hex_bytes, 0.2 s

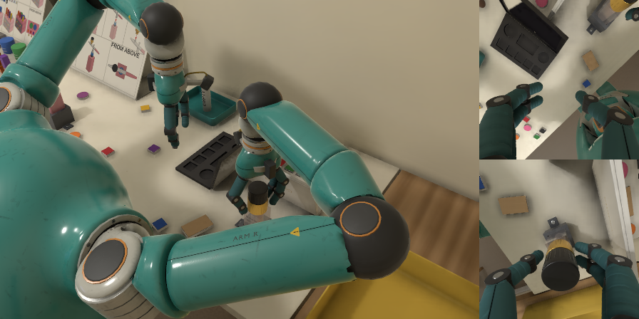R 30 628 580, 0 100 -1, 85 1 52, 47, tips 0 -33 145, 12 32 146, -12 31 146. L -135 543 705, 1 100 1, -5 1 -100, 50, tips 0 34 146, 12 -33 147, -12 -33 146. Base. Camera 731, -1 66 75, 100 1 0

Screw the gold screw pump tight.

7F88028007F48132E7A058008008008008008008008008008008008008008008009A7800800800800800800800800800800800800
